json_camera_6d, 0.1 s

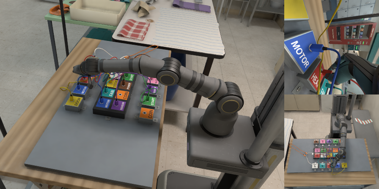R -287 -99 1181, 9 19 98, -95 -27 14, 1, tips 13 30 104, 13 49 105, 6 38 52. Base. Camera 780, 9 -77 -63
{"arm": {"position": [-0.287, -0.099, 1.181], "rotation": [-0.288, 0.945, -0.152, -0.953, -0.268, 0.139], "gripper": 0.001, "thumb": [0.013, 0.030, 0.104], "index": [0.013, 0.049, 0.105], "middle": [0.006, 0.038, 0.052]}, "base": [0.000, 0.000, 0.000]}

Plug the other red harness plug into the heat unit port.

{"arm": {"position": [-0.285, -0.090, 1.188], "rotation": [-0.276, 0.949, -0.153, -0.957, -0.257, 0.137], "gripper": 0.000, "thumb": [0.017, 0.059, 0.089], "index": [0.019, 0.019, 0.088], "middle": [0.006, 0.038, 0.052]}, "base": [0.000, 0.000, 0.000]}
